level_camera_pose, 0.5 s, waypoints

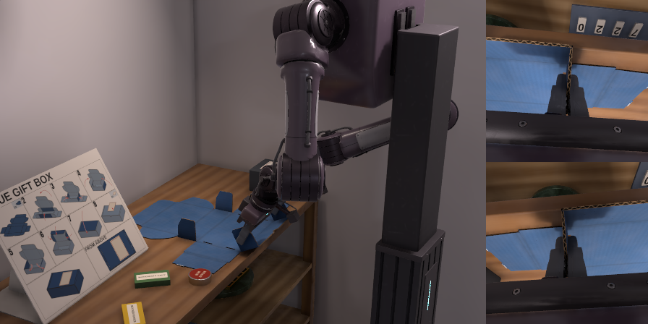R 95 800 1774, -40 89 20, -46 0 -89, 2. L -2 800 1588, -40 89 21, -46 0 -89, 2. Base. Camera 1642, 0 35 94, 100 0 0
R524700694460589520454500411002 L499700647460589521454500411002 B500500500

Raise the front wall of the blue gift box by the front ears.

R523700694470594516454501411014 L498701647489599506454500411000
